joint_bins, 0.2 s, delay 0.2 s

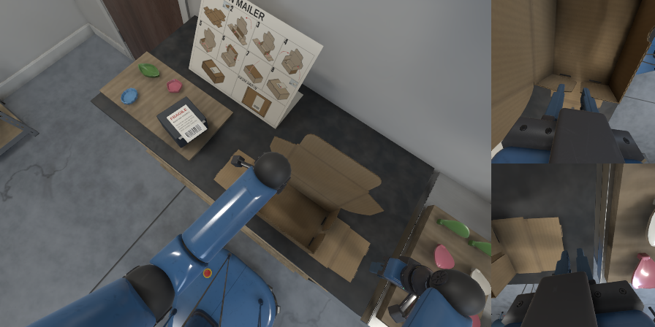R joints 3 9 87 2 -95 -9, 492 -229 57, 2 4 -100, 11 -99 -4, 16. L joints -7 4 96 -1 -92 -83, 489 168 78, 14 1 -99, -99 0 -14, 33. Torso joints 845. Base. Camera 308 146 726, 28 16 -95, 61 -79 5

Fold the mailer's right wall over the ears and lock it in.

127 129 119 128 137 127 1 128 128 128 128 128 128 82 128 128 128 128
